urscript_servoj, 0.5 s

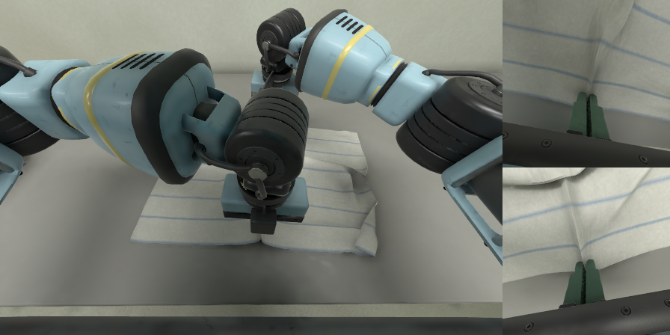R joints 124 7 -81 56 -103 92 -122, 675 -59 41, 15 -2 -99, 18 98 1, 3. L joints 131 11 -89 117 -82 88 101, 357 -18 41, -2 -1 -100, -7 -100 1, 2. Torso joints 279. Base. Head 0 52. Camera 228 0 373, 62 0 -78, 0 -100 0
servoj([2.1679, 0.1251, -1.4186, 0.9771, -1.7898, 1.6036, -2.1268]) # right
rq_move(249) # right
servoj([2.2906, 0.1945, -1.5570, 2.0380, -1.4389, 1.5425, 1.7704]) # left
rq_move(249) # left
set_torso([0.279])
set_base([0.000, 0.000, 0.0000])
set_head([0.0016, 0.9016])

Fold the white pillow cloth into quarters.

servoj([2.3219, 0.0871, -1.3810, 0.7983, -1.7453, 1.7251, -2.1561]) # right
rq_move(255) # right
servoj([2.4086, 0.2668, -1.3939, 1.9808, -1.1913, 1.6981, 1.4796]) # left
rq_move(255) # left
